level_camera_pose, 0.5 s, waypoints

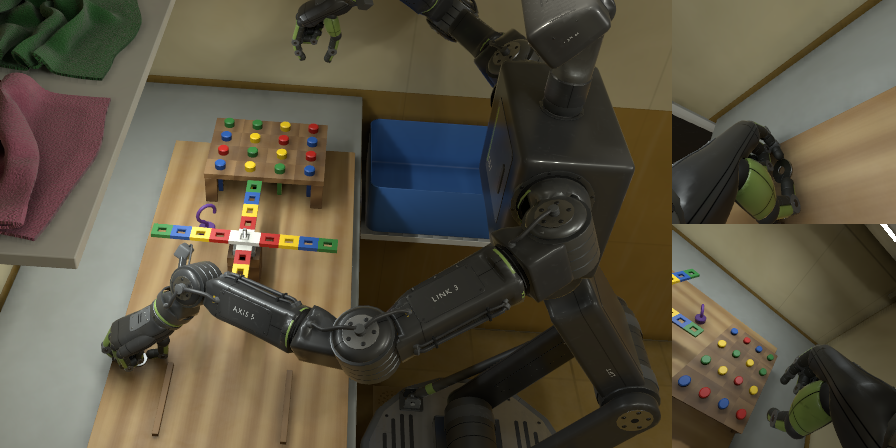R 10 883 1458, 0 100 0, -100 0 3, 21, tips 15 21 125, 15 72 125, 6 43 74, -10 40 66, -21 39 59. L -268 1151 894, -2 100 0, 99 2 15, 15, tips 17 -25 107, 18 -66 108, 6 -44 69, -10 -40 61, -21 -39 54. Base. Camera 1161, 4 67 74, 100 -6 0
R503721614500600500400500503021t500500500i500500500m500500500r500500500l500500500 L433788473498600500599502515015t500500500i500500500m500500500r500500500l500500500 B500500500

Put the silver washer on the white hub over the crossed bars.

R502721614t500500499m500500501 L433785474498600499599502515000t500498499i501505498m500499495r500498496l500499498
